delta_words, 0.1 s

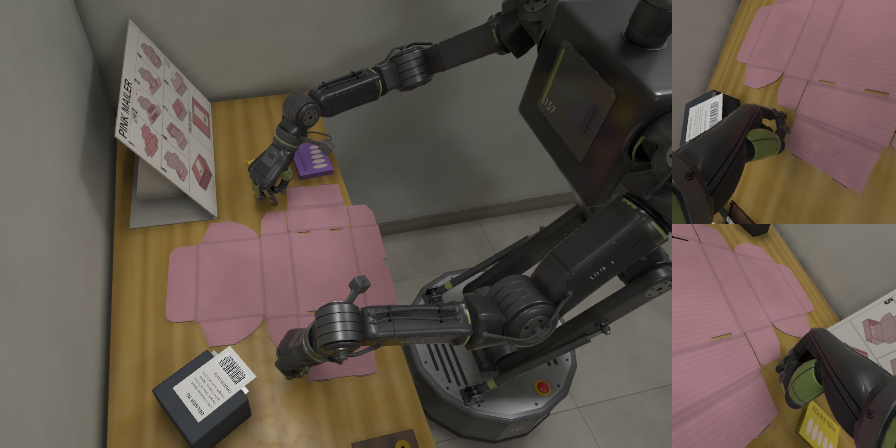R -109 901 815, 2 100 -1, -73 1 -69, 0, tips 21 44 80, 17 48 125, 6 43 75, -10 40 67, -22 38 60. L -7 892 404, 24 96 -11, 86 -27 -43, 0, tips 32 -78 95, 28 -106 124, 5 -40 64, -10 -38 58, -22 -37 55. Base. Camera 1680, 3 77 64, 100 -4 0

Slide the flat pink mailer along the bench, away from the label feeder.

R down 2 away 1 tipaway 0t500500500i500500501m500501500r500500500l500500500 L down 2 tipaway 0t500500501i501496498m500500500r500500500l500500500 B500500500
